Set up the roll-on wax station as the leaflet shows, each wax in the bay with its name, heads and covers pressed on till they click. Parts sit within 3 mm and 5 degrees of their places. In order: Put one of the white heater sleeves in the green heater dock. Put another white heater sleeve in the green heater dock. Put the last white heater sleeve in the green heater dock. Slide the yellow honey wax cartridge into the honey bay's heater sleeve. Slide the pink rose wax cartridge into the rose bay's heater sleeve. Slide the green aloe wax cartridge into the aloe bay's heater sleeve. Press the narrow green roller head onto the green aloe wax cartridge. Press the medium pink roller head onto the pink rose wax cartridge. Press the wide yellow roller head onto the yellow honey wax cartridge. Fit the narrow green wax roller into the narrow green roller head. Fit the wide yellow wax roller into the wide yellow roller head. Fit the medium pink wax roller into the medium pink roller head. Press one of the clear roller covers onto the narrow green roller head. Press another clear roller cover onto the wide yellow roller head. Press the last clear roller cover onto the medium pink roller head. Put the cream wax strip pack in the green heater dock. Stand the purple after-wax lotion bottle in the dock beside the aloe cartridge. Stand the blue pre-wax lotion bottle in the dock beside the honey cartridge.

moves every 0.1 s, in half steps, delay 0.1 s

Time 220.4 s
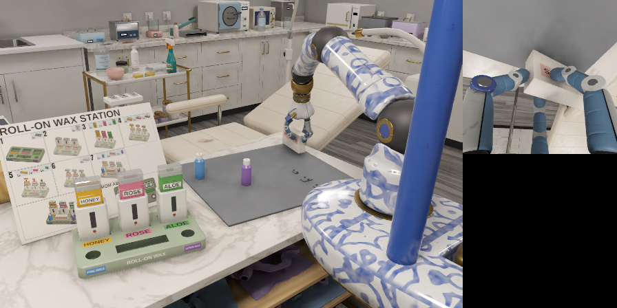C523 R564630607508598520459485590031t500476646i522512646m480511646e563538520

R500472500t500508497i487494495m512494495
Rt500510496i486494493m514493493
Rt500511496i484493493m516492493
hold
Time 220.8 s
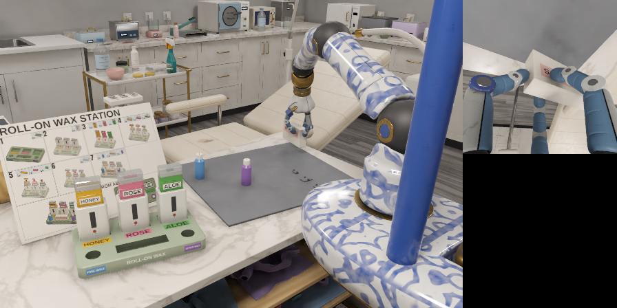C523 R564627607508598520459485590031t500476646i521512646m480511646e563536519

R500494500
R497472497
R492444488500496500500
R478428466500490500500
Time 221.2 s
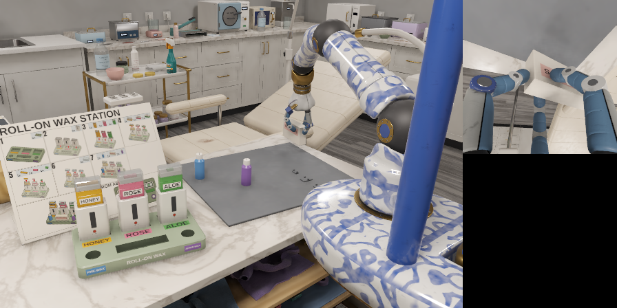C523 R564623607508598520459484590031t500477646i521512646m480511646e563535519

R461426444500482500500
R446440424500478500500
R439456414500474500500
R436468408500472500500
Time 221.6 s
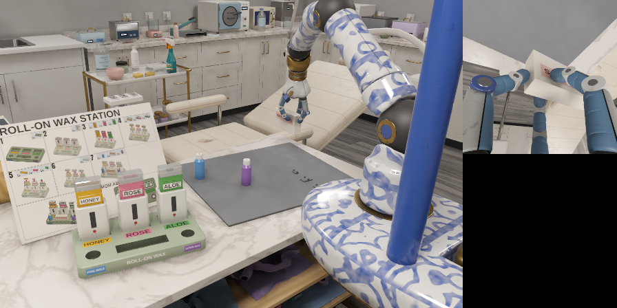C523 R553609592504597522445483582031t500477646i521512646m480511646e559515505

R436474406498472499500
R435478406498472499500e486448433
R434480407498472499500e488454433
R435478406498472499500
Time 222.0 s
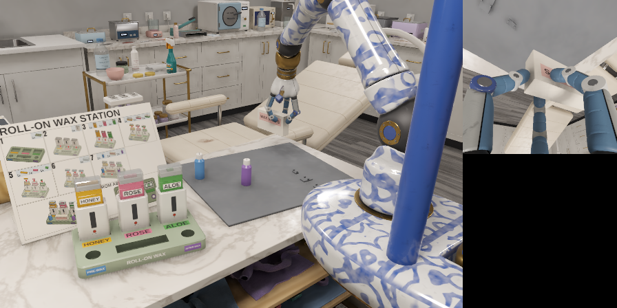C523 R539604573500597523429483569031t500477646i521512646m480511646e557503490

R436478406498472499500
R436478408497470501500
R434478407497470501500i484493492m516493492
R434478407500472500500
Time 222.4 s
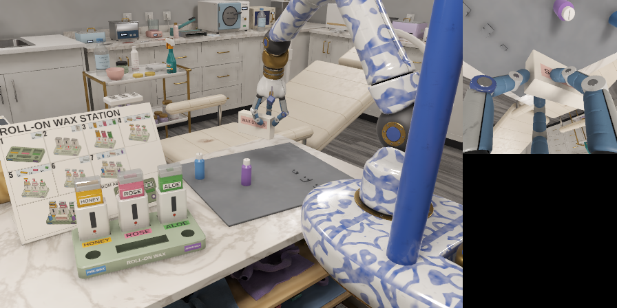C523 R526599553495597522417483553031t500477646i521512646m480511646e558495477

R435478406500472500500
R435480406497472501500
R437480409497472501500
R437478411498472499500
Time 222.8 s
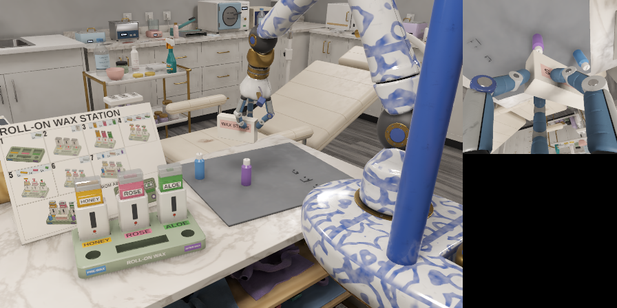C523 R513596536491597521409483537030t500477645i521512646m481511646e559491469

R436478408500472500500
R436480408499472502500
R435478410497472501500
R436478408498470499500
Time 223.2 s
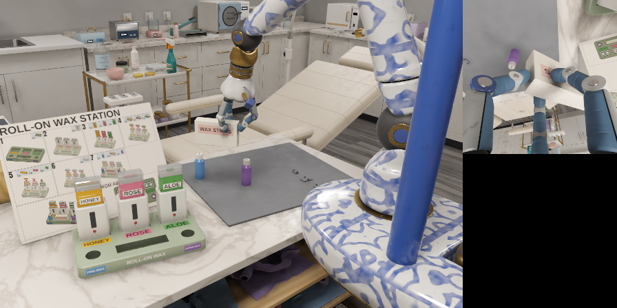C523 R499591517486597519403483518030t500477645i521512646m481511646e561488461

R435478410500472500500
R434478407499472502500
R436478408499472502500
R437480409499472502500
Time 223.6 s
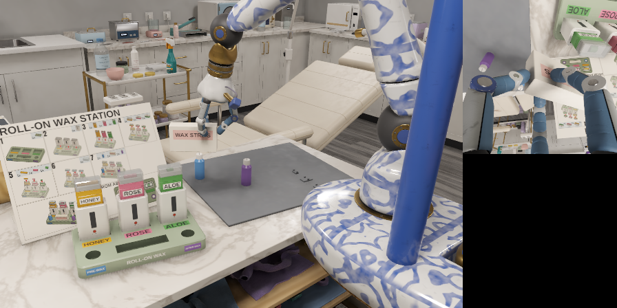C523 R483586495483597516402483494030t500477645i521512646m481511646e560488455

R437480411497472501500i483493492m516494492
R435480410497472501500
R434484407499470502500
R437502409499472502500
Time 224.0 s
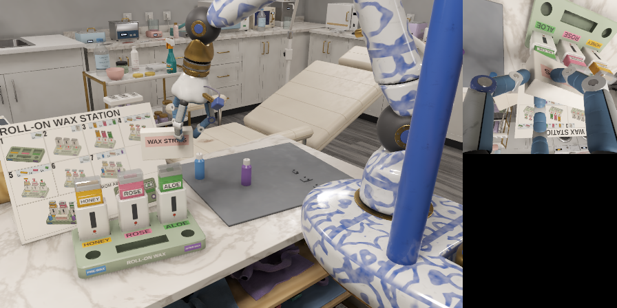C523 R471583478480597512404483477030t500477645i521512646m481511646e557489453

R440524417499474502500
R449558432499478502500e447526487
R465584452499484502500e444530488
R482602472499490502500
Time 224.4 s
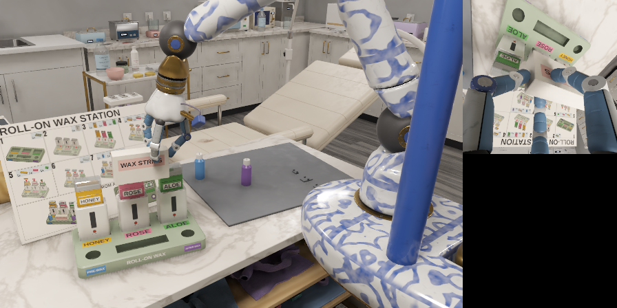C523 R459593460478597508410483459030t500477645i521512646m481511646e544495450

R494610489
R501614498
R502610501
R504590502
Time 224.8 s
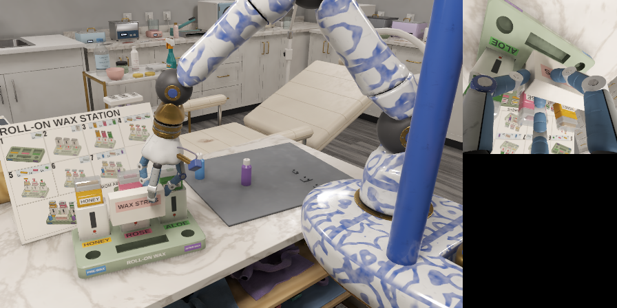C523 R457614458478597507411483458030t500477645i521512646m481511646e536500450

R503566503
R503536503
hold
hold
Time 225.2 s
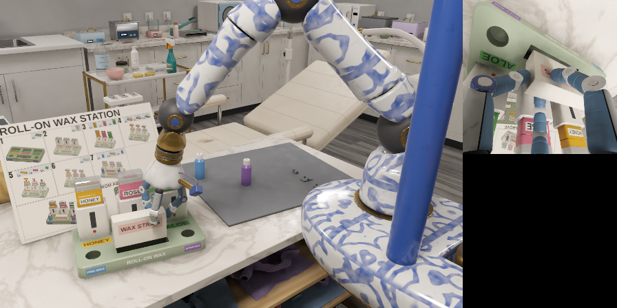C523 R458626459477597507411482458030t500477645i521512646m481511646e528507451

hold
R503504503498500499500
R507508505
R505514504
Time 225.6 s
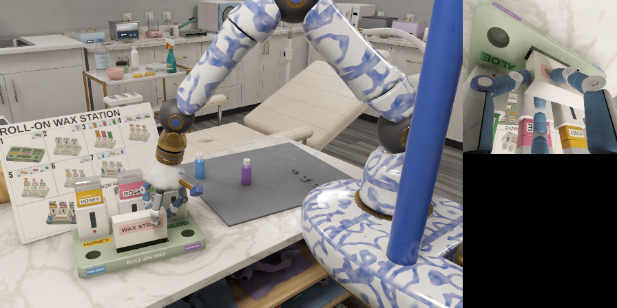C523 R458627459478597506411482458030t500477645i521512646m481511646e528507452

R502518501
R500520500
R500522500
R500522500
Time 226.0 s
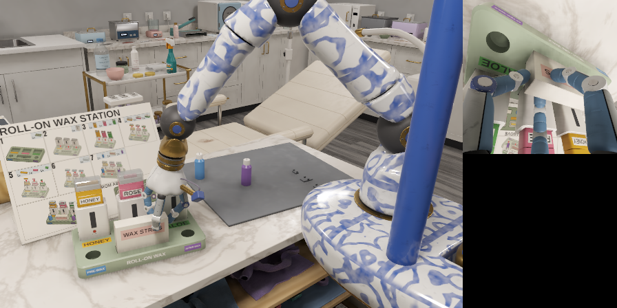C523 R458630459478597506411482458030t500477645i521512646m481511646e527508452

R500522500
R500514500t500509497i482493492m517494493
hold
hold
